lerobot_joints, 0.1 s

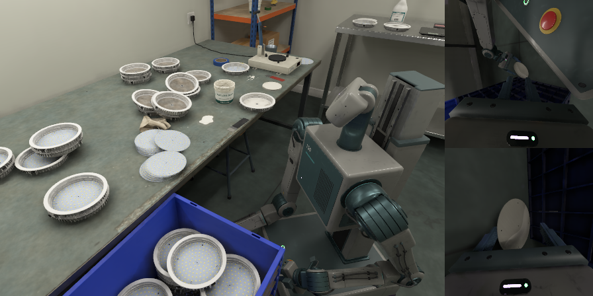R joints 7 -6 63 34 -57 23, 526 -58 76, 26 56 -79, 54 59 60, 90. L joints -36 0 137 37 -75 34, 287 120 344, 41 -58 -71, -41 58 -71, 26. Torso joints 285. Camera 607 656 1412, -15 -79 -59, -98 19 -1
{"right_j1.pos": 7.1, "right_j2.pos": -6.4, "right_j3.pos": 62.6, "right_j4.pos": 33.7, "right_j5.pos": -56.8, "right_j6.pos": 22.8, "right_grip.pos": 82, "left_j1.pos": -36.0, "left_j2.pos": 0.1, "left_j3.pos": 137.2, "left_j4.pos": 36.8, "left_j5.pos": -74.8, "left_j6.pos": 33.8, "left_grip.pos": 24, "t1.pos": 285.0}

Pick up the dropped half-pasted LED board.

{"right_j1.pos": 7.1, "right_j2.pos": -6.0, "right_j3.pos": 61.5, "right_j4.pos": 38.0, "right_j5.pos": -55.1, "right_j6.pos": 19.5, "right_grip.pos": 82, "left_j1.pos": -36.0, "left_j2.pos": -0.1, "left_j3.pos": 137.3, "left_j4.pos": 36.7, "left_j5.pos": -75.0, "left_j6.pos": 33.7, "left_grip.pos": 24, "t1.pos": 285.0}
